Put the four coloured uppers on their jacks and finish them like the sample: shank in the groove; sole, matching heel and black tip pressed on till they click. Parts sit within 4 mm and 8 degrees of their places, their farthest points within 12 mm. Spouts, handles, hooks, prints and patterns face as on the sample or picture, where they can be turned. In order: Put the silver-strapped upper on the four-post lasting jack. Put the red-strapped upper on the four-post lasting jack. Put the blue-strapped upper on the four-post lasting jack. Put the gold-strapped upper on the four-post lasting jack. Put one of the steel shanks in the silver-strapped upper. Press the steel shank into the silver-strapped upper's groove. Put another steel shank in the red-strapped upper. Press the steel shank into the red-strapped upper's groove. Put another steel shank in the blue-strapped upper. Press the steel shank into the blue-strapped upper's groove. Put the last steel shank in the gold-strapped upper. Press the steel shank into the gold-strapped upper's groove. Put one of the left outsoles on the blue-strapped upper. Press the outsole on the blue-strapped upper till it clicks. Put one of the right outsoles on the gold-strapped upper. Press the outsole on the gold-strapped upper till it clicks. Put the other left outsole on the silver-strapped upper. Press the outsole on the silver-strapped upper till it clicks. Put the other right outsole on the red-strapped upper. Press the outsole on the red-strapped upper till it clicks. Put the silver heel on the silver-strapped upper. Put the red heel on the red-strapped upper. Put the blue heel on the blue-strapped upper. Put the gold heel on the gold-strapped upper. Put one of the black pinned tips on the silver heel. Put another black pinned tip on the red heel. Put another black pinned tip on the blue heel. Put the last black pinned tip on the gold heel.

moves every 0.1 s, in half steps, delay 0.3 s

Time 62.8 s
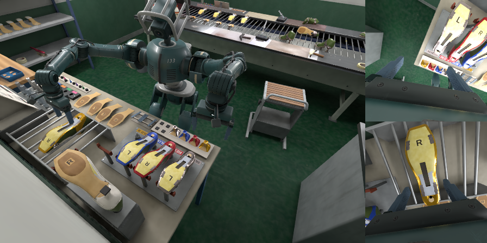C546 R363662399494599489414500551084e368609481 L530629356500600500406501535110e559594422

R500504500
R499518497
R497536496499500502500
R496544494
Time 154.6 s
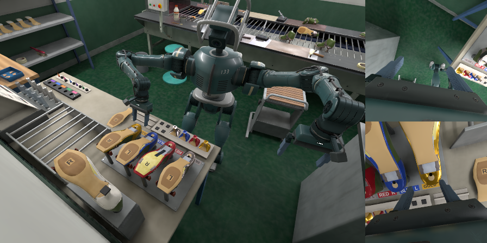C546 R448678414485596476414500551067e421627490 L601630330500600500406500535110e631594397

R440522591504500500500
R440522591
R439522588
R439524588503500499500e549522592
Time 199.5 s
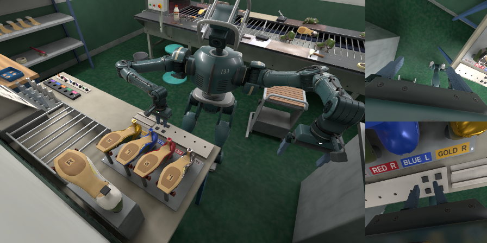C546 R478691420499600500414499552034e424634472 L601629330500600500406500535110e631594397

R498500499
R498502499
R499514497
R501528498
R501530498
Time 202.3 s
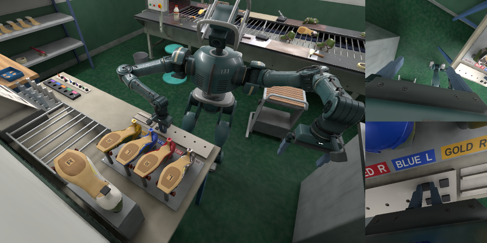C546 R478704420500600501414500551020e425639472 L601629330500600500406500535110e631594397

R526428459e521462452
R542436436
R550444424
R553448423
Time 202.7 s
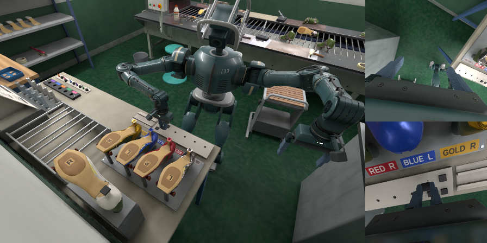C546 R479693418500600501414500552020e425635470 L601629330501600500406501535110e631594397

R553450423
R554450421
R554450421
R551448422
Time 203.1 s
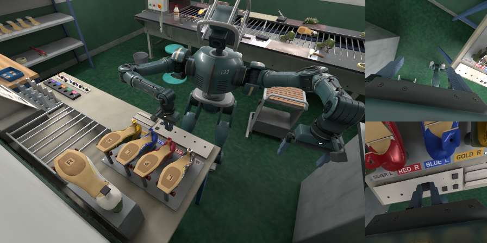C546 R489680403500600501414499552020e434629453 L601629330500600500406501535110e630594397

R551450422
R552450421e583468449
R554452421e592466451
R549462426
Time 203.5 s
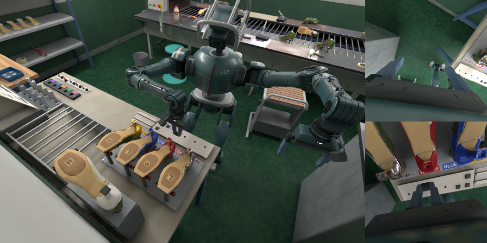C546 R501669385499600501414499552020e449623438 L601629330501600500406501535110e630594397

R534498448
R516532472
R503532490
hold
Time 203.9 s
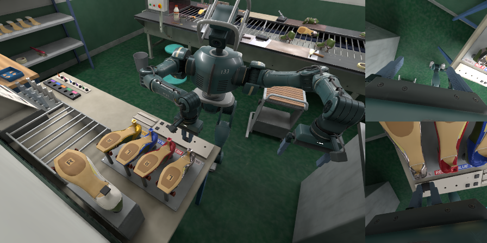C546 R512659368499600501414499552020e468617428 L601629330501600500406501535110e631594397

hold
hold
R498512499
R499522497
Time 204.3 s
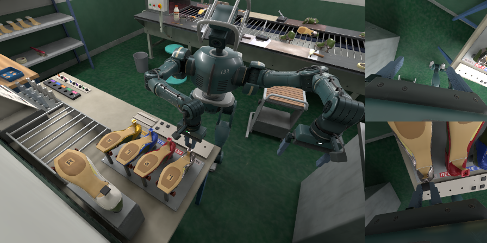C546 R514663365499600500414499552020e471619426 L601629330501600500406501535110e631594397

R499524497
R500518500
R500520500
R500520500
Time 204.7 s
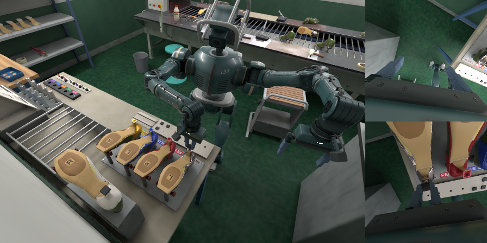C546 R514665365499600500414499552020e471621426 L601629330500600500406500535110e631594397

R500518500
hold
hold
R500522500
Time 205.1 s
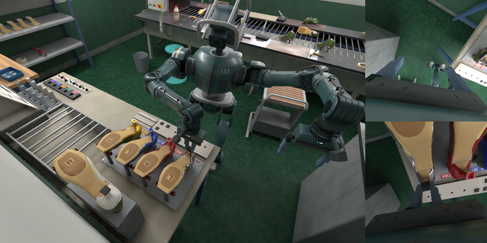C546 R514669365499600500414499552020e471623425 L601629330500600500406501535110e631594397

R500530500
R499536502
R499542502
R499538502
hold
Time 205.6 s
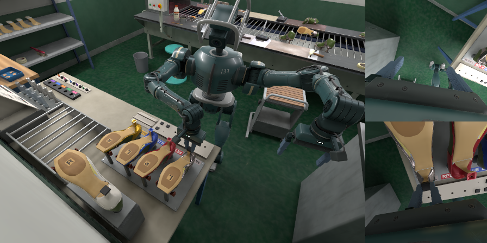C546 R514669365499600499414500552021e470623425 L601629330500600500406501535110e631594397

hold
R499518502504500500512
R499504502
R499502502
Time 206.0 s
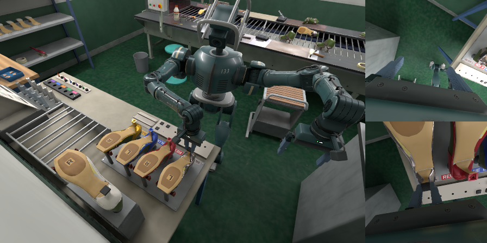C546 R514670365499600499414500552021e470624425 L601629330500600500406501535110e631594397

hold
R502496501
hold
hold
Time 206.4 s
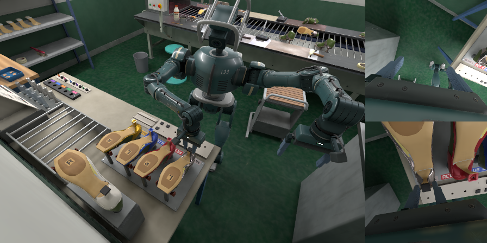C546 R514671365499600500414499552033e470624425 L601630330500600500406500535110e631594397

hold
R497472505e498478504
R491450514
R470462539
R451492565
